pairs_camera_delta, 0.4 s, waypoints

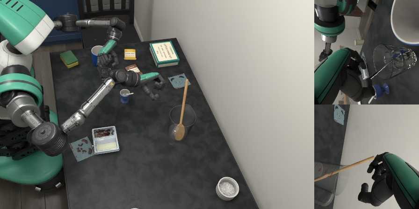R 19 -44 1250, 66 69 31, 48 -70 54, 16, tips 17 25 106, 17 69 108, 7 43 74, -10 40 66, -21 39 60. L -236 -182 1491, 28 93 26, 85 -36 39, 14, tips 17 -26 107, 17 -67 108, 7 -43 71, -10 -41 63, -22 -40 56. Camera 1214, 11 -60 -79

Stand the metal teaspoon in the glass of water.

R: position x=+0 y=+0 z=+0 grip=+1 thumb thumb_x=+0 thumb_y=-1 thumb_z=+1 index index_x=+0 index_y=+0 index_z=+0 middle middle_x=+0 middle_y=+0 middle_z=+0 ring ring_x=+0 ring_y=+0 ring_z=+0 little little_x=+0 little_y=+0 little_z=+0 | L: position x=-10 y=-33 z=-41 rotation rx=-0.1 ry=-0.2 rz=+0.5 grip=+18 thumb thumb_x=-2 thumb_y=+12 thumb_z=+2 index index_x=-2 index_y=-13 index_z=+2 middle middle_x=+0 middle_y=+0 middle_z=+2 ring ring_x=+0 ring_y=+0 ring_z=+3 little little_x=+0 little_y=+1 little_z=+3
